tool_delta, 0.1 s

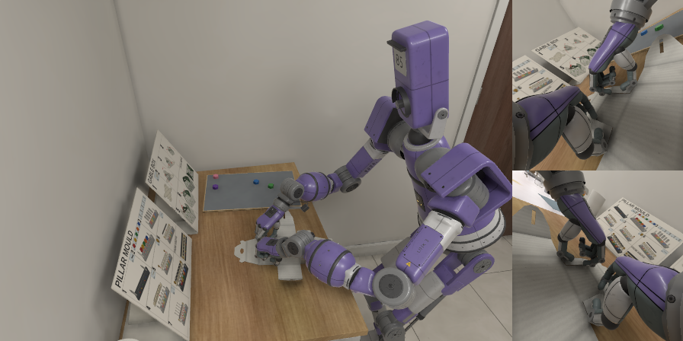R 10 944 975, -16 98 -12, -77 -20 -60, 10, tips 18 29 107, 17 65 108, 6 44 74, -10 41 66. L 11 945 887, -15 98 12, 78 19 -60, 11, tips 17 -29 106, 18 -65 108, 6 -44 74, -10 -40 66. Base. Camera 948, -2 54 84, 100 3 0

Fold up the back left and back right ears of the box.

R500500500500500500501t500500500i500500500m500500500r500500500 L500500500500500500501t500500500m500500500r500500499 B500500500
